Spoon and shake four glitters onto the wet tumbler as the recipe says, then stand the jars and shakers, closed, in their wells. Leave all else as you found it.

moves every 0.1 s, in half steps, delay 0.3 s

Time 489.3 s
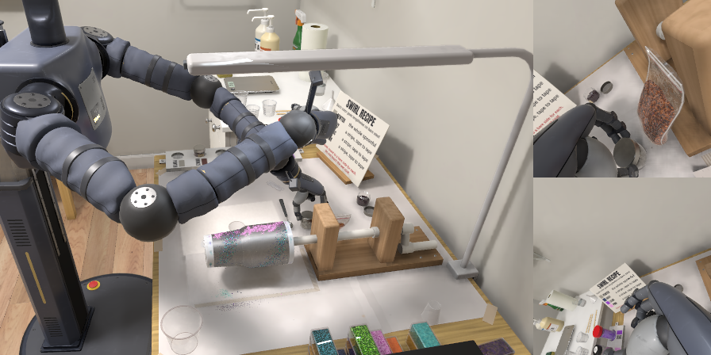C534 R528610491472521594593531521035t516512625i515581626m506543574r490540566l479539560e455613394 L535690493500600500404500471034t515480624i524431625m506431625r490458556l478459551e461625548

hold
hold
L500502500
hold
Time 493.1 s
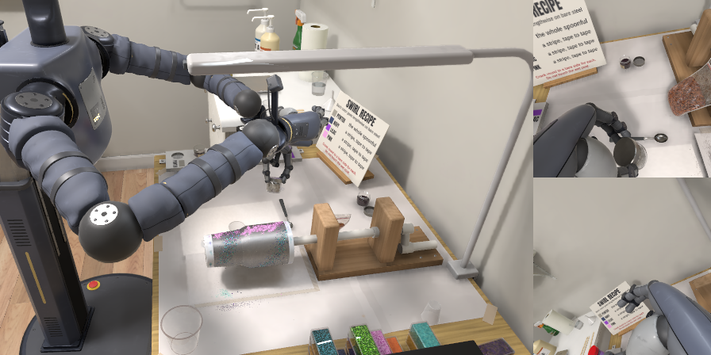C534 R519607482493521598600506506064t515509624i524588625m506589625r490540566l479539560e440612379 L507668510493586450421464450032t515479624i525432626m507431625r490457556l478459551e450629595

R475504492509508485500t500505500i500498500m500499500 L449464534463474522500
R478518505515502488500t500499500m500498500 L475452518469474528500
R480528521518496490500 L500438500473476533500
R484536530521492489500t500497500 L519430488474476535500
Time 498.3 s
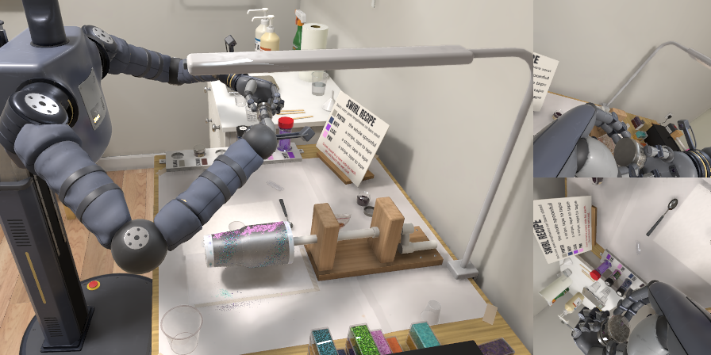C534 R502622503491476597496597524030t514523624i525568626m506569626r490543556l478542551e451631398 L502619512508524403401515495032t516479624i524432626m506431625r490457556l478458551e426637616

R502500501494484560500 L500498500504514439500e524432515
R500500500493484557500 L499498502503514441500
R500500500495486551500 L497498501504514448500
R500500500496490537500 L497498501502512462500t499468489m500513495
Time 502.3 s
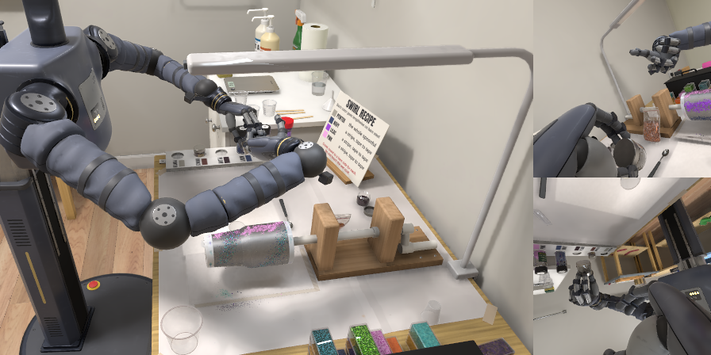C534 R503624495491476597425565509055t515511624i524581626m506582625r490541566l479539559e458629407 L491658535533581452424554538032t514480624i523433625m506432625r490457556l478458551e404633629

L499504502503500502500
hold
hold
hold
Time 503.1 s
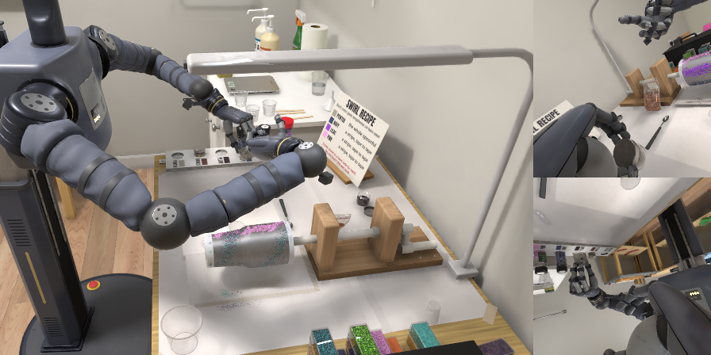C534 R503624495491476597425565509055t515511624i524581626m506582625r490541566l479539559e458629407 L489664539531588464420545540032t514480624i523433625m506432625r490457556l478458551e403633629

R489494507 B463498559
L493496503 B460498563
B462498560
B468498549
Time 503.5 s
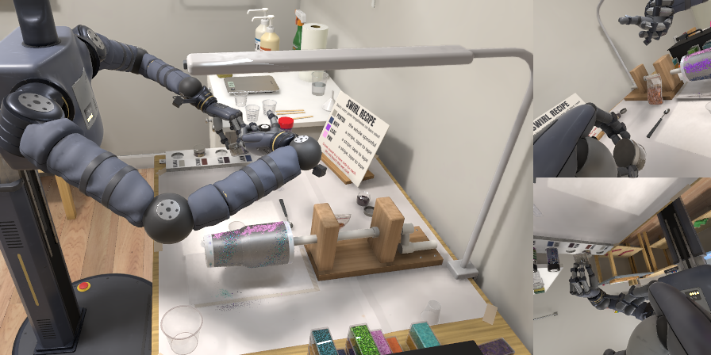C534 R491624510479476595424565500055t515511624i524581626m506582625r490541566l479539559e457629418 L471664553535588468416545530032t514480624i523433625m506432625r490457556l478458551e375632631

B478499533
R504502498 L505502499 B490499513
R508502495 L508504498
L508504498
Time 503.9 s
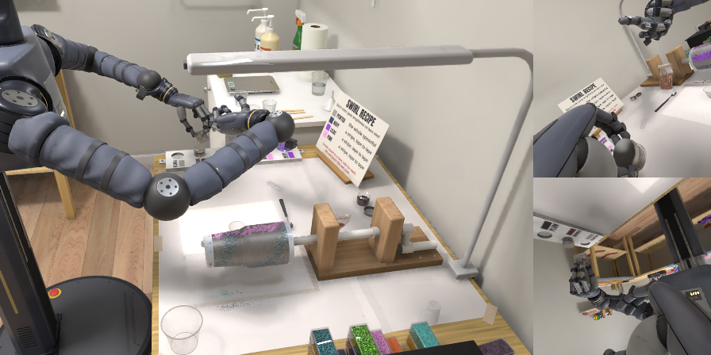C534 R473623527465476590425566488055t515511624i524581626m506582625r490541566l479539559e454629430 L447664566540588473412545517032t514480624i523433625m506432625r490457556l478458551e340632628

hold
hold
hold
hold
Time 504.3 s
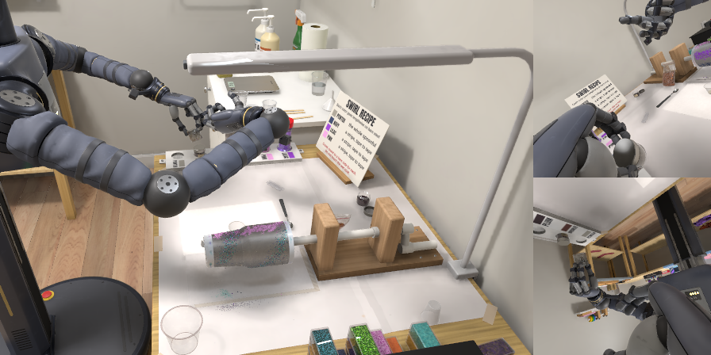C534 R474624526465476590425565488055t515511624i524581626m506582625r490541566l479539559e454629430 L448664565540588474412545517032t514480624i523433625m506432625r490457556l478458551e340633628

hold
hold
hold
L492506505504500505500 B500500500
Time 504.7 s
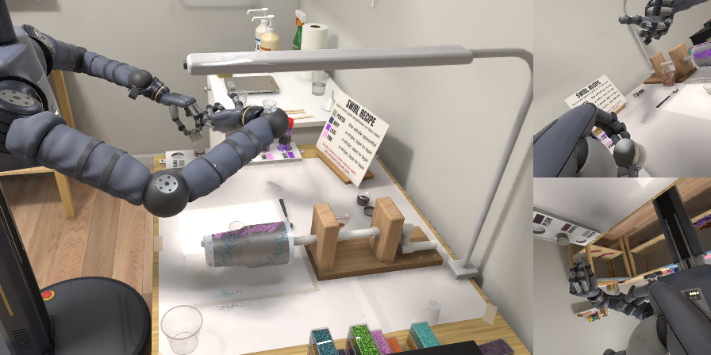C534 R473624527465476590425565488055t515511624i524581626m506582625r490541566l479539559e454629430 L447664565540588473412545517032t514480624i523433625m506432625r490457556l478458551e340633628

L487516511507502511500
L477526514513502517500
L469538521516502524500
L463544526520504529500
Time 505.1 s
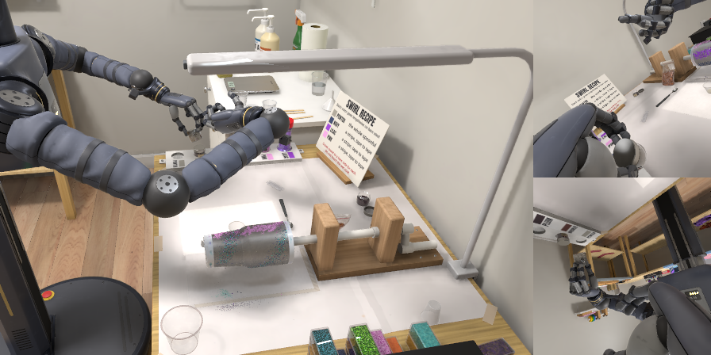C534 R473624526465476590425565488055t515511624i524581626m506582625r490541566l479539559e454629430 L446665566537589475411542518032t514480624i523433625m506432625r490457556l478458551e340631629

L462546528522504530500
L463544526520502529500
L467542524518502528500
L473532517515502521500
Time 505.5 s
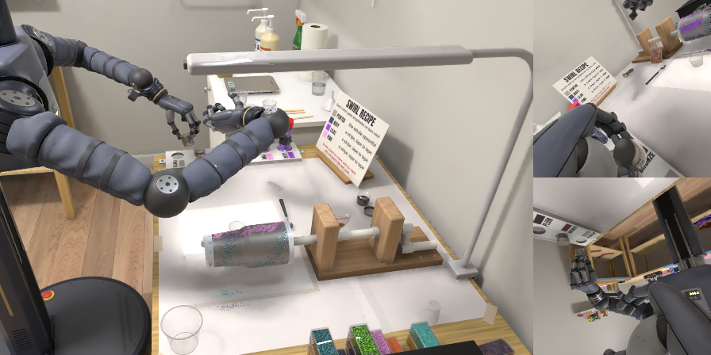C534 R473624526465476590425565488055t515511624i524581626m506582625r490541566l479539559e454629430 L438674572520597487406522524032t514480624i523433625m506432625r490457556l478458551e340627630

L485518509511502513500
L492508505
hold
hold
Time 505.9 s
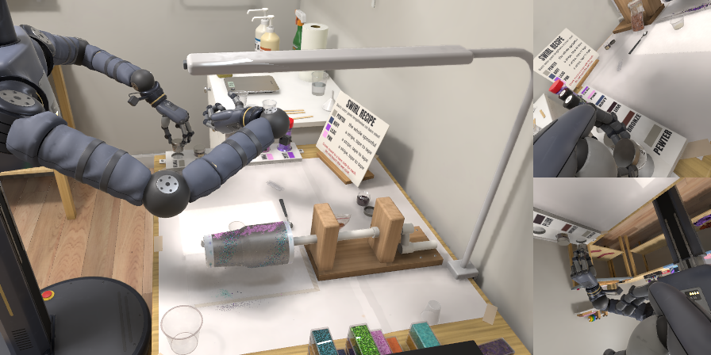C534 R473624527465476590425565488055t515511624i524581626m506582625r490541566l479539559e454629430 L431682576502600499404502527032t514480624i523433625m506432625r490457556l478458551e342627630

L500500500
hold
hold
hold
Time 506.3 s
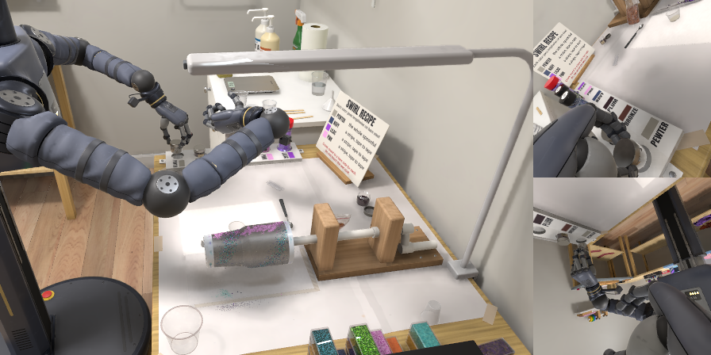C534 R473624526465476590425565488055t515511624i524581626m506582625r490541566l479539559e454629430 L430683577500600500404500527032t514480624i523433625m506432625r490457556l478458551e342627630

L500502500
hold
hold
hold
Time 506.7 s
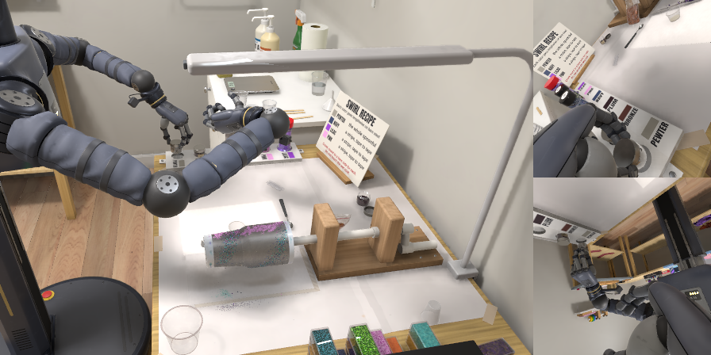C534 R473624526465476590425565488055t515511624i524581626m506582625r490541566l479539559e454629430 L430683577500600500404500527032t514480624i523433625m506432625r490457556l478458551e342627630

L501502498
L501506498
L500510500
L500510500
L500510500
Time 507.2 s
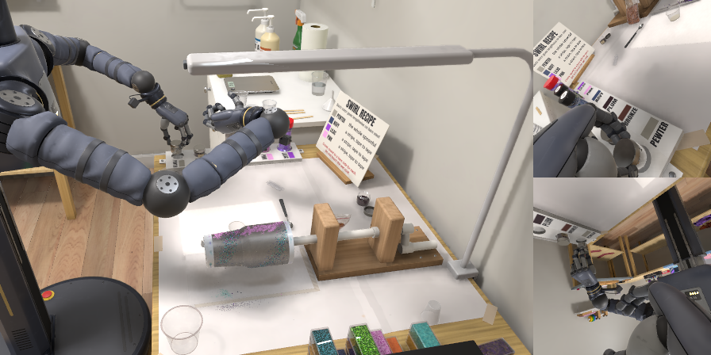C534 R473624526465476590425565488055t515511624i524581626m506582625r490541566l479539559e454629430 L431684577500600500404500527032t514480624i523433625m506432625r490457556l478458551e342627630

L500510500
L500510500
L500512500
L500512500
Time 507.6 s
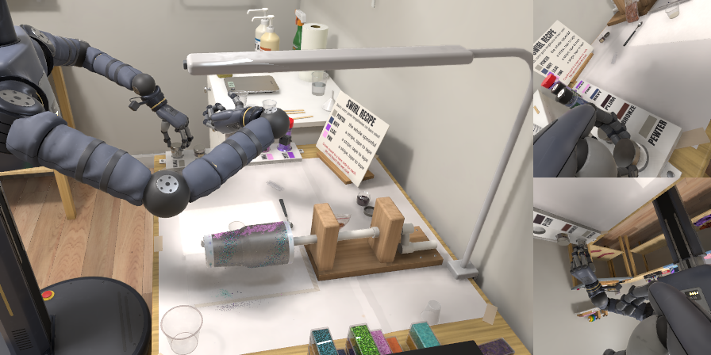C534 R473624526465476590425565488055t515511624i524581626m506582625r490541566l479539559e454629430 L431687577500600500404500527032t514480624i523433625m506432625r490457556l478458551e342628630

L500512500497500501500
L500510500
L498504499500500500500
Li498515496m500514495
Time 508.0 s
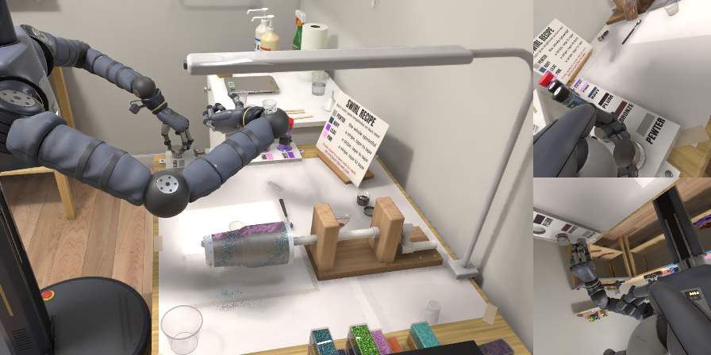C534 R473624526465476590425565488055t515511624i524581626m506582625r490541566l479539559e454629430 L431689577500600499404500527032t514480624i523433625m506432625r490457556l478458551e342629630

hold
L500502500
Lt502478494i499510497m500509497
Lt500495499i500503499m500502499
Lt500501500i500499500m500499500
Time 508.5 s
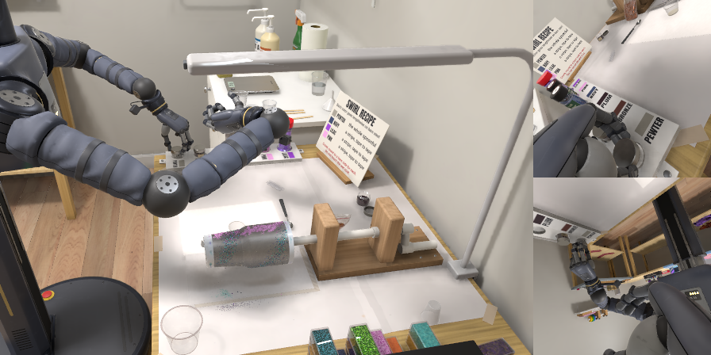C534 R473624526465476590425565488055t515511624i524581626m506582625r490541566l479539559e454629430 L431690577500600499404501527032t515480624i523432625m506432625r490457556l478458551e342629630

Lt500502500i500498500m500498500
Lt500503500i499497500m500497500
Lt500504500i499494500m500494500r500500501l500500501
Lt500509500i500488500m500488500r500502503l501502503
Lt500506500r500501503l501503504
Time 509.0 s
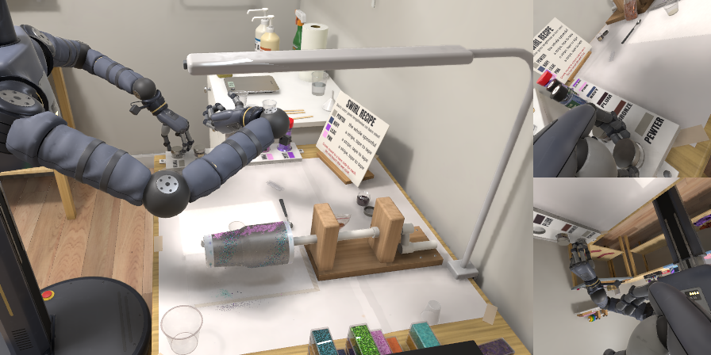C534 R473624526465476590425565488055t515511624i524581626m506582625r490541566l479539559e454629430 L431690577500600499404500527038t515483624i524430625m505429625r490457556l478458551e342629630

Lt500503500m501494500r500502506l500501504
Lt500499500m501499500r500501505l500500503
L500496500r500501505l500500503
L500488500r500500502
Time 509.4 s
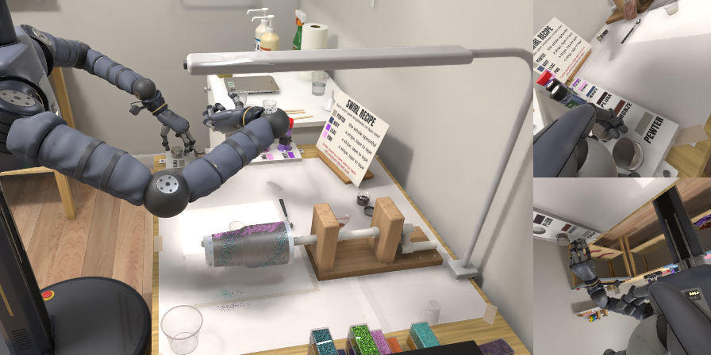C534 R473624526465476590425565488055t515511624i524581626m506582625r490541566l479539559e454629430 L431690577500600499404500527057t515490624i524418625m506418625r490459562l478460556e342629629

L500478500r500500502l500500502
L500464500l501500501
L500458500
L500466500l501501501
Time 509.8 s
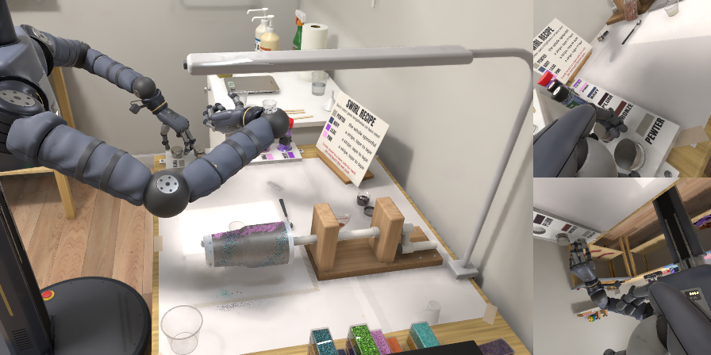C534 R473624526465476590425565488055t515511624i524581626m506582625r490541566l479539559e454629430 L431687577500600499404500527056t515489624i524418625m506418625r490460565l478460558e342628630

L500478500
hold
hold
hold
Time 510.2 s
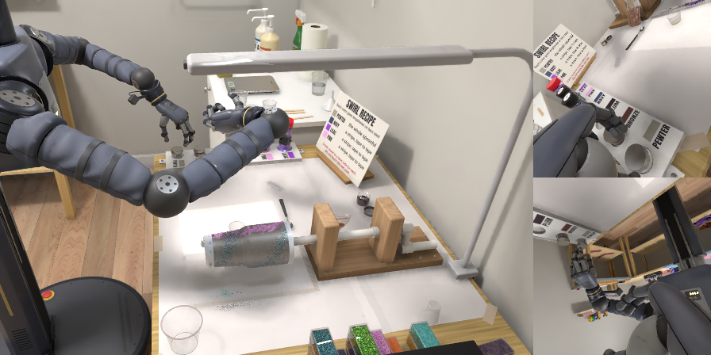C534 R473624526465476590425565488055t515511624i524581626m506582625r490541566l479539559e454629430 L431680577500600499404501527056t515489624i524418625m506418625r490460566l479461559e342626631

R501502503500498493500t500501500m500499500 L505490496496496502500
R501506505498494485500 L511476493492490505500
R502510508496490476500 L521460489488482509500
R501514510495488466500 L529448487483474513500
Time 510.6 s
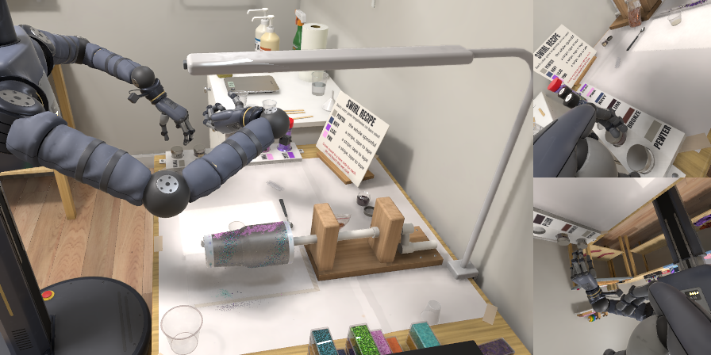C534 R473624527464477590427567488055t515512624i524581626m506582625r490541566l479539559e454629430 L431679577500600498403500526056t515489624i524418625m506418625r490460566l479461560e342626631

R502514513496486460500 L534440483481470516500
R503514514495484459500 L535436481479468515500
R503516514493484458500 L533436480479468515500
R501516514493484458500 L532438482479468515500
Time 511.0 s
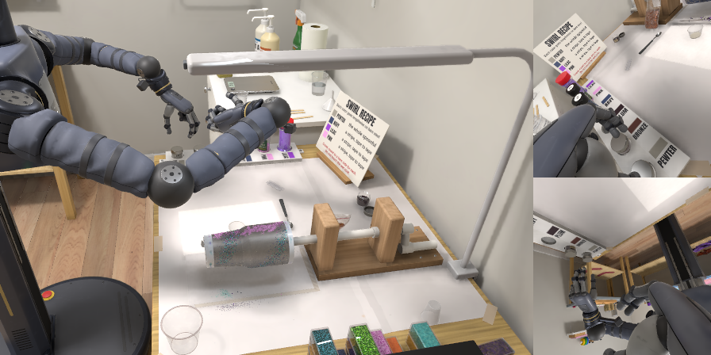C534 R473627529452490587446582480054t515512624i524581626m506581625r490541566l479539559e456624434 L437668573492599485401493509056t515489624i524418625m506418625r490460566l479461560e351626630

R499514513495486459500 L531438484479470515500
R500512512495486462500 L528444484480472514500
R501510510496490472500 L522456487487478511500
R500506507497494482500 L514472492491486506500
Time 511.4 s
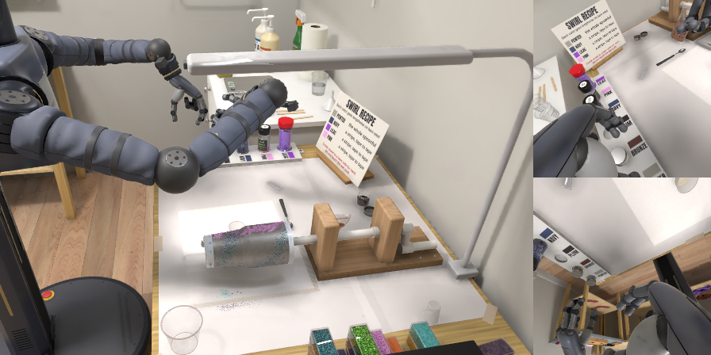C534 R473632532442511580477593471054t515512624i524581626m506581625r490541566l479539559e458619438 L443654569486593467403481487056t515489624i524418625m506418625r490460566l479461560e362625628

R499502502499496490500 L508486495
hold
R500500500 L500500500500500500500
hold
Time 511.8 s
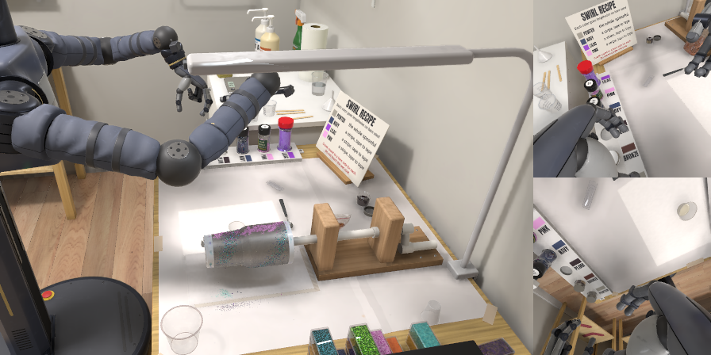C534 R473633533439522576494595468054t515512624i524581626m506581625r490541566l479539559e459617440 L447647566486590458406475477056t515489624i524418625m506418625r490460566l479461560e368624626

hold
B500500495
B500500486
B500500474
R500500496 L502500497 B500500464
B500500456
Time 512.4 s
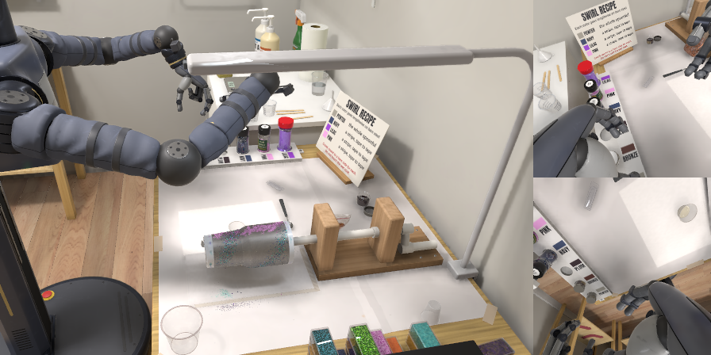C534 R473634532440522577493595468054t515512624i524581626m506581625r490541566l479539559e458617438 L448647566485590458406474478056t515489624i524418625m506418625r490460566l479461560e371624626

R500500496 B500500448
B500500441
R499500497500502500500 L499500497 B500500434
B500500429
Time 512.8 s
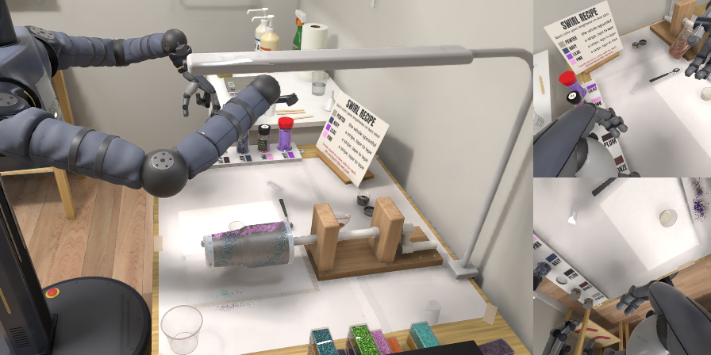C534 R478634513451522585489595469054t515512624i524581626m506581625r490541566l479539559e450617423 L457648550480590461404474491056t515489624i524418625m506418625r490460566l479461560e388624621

B500500425
B500500423
L500498500 B500500421
B500500421
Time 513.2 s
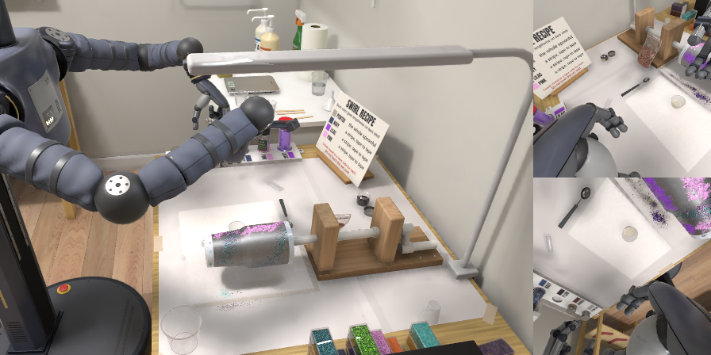C534 R479634484471522593482595473054t515512624i524581626m506581625r490541566l479539559e432617401 L466648524472590466404474512056t515489624i524418625m506418625r490460566l479461560e414624608

B500500423
B500500426
B500500430
B500500435
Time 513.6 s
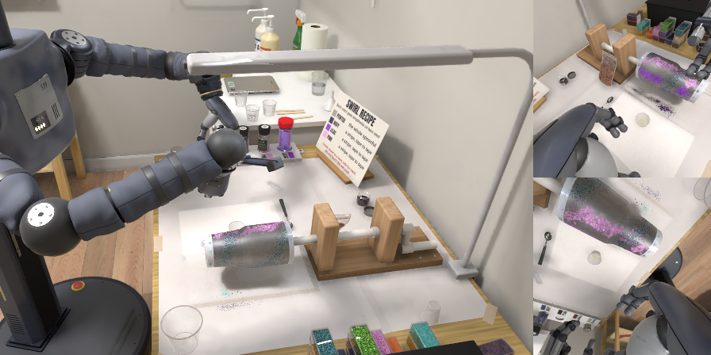C534 R474634455492521597477595477054t515512624i524581626m506581625r490541566l479539559e407617383 L470647497465590473409474532056t515489624i524418625m506418625r490460566l479461560e440624588

L499500502 B500500442
R501498503 B500500450
B500500458
L501500503 B500500467
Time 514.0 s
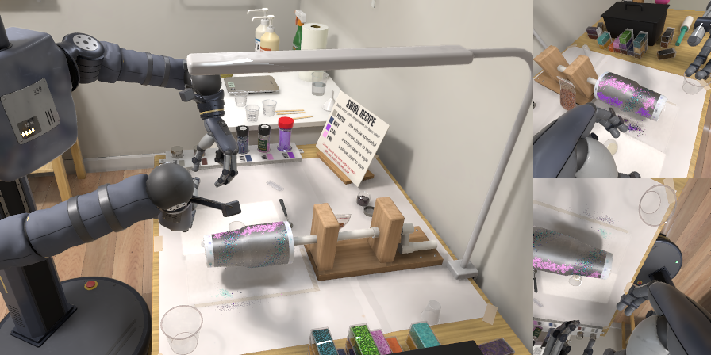C534 R463634429512521597473595483054t515512624i524581626m506581625r490541566l479539559e384617372 L468647471460590481418474550056t515489624i524418625m506418625r490460566l479461560e457624566

B500500476
R501500503 L501500503 B500500487
R502500504500498500500 B501500497
L501500503 B505500509
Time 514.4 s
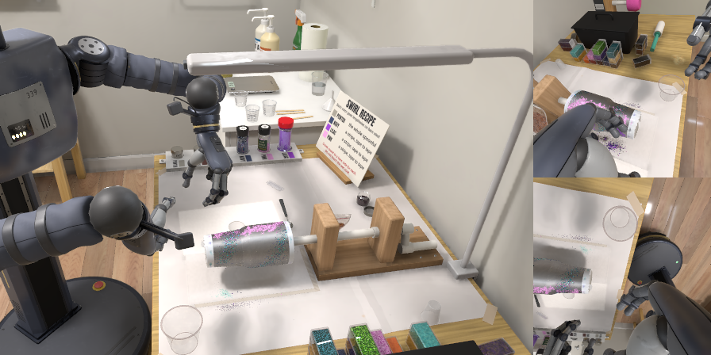C534 R454633415524521595471595486054t515512624i524581626m506581625r490541566l479539559e371617369 L465647456458590486424474560056t515489624i524418625m506418625r490460566l479461560e464624554

B512500521
L503500502 B520500533
B528501543
R504502500 L504502500 B534501553
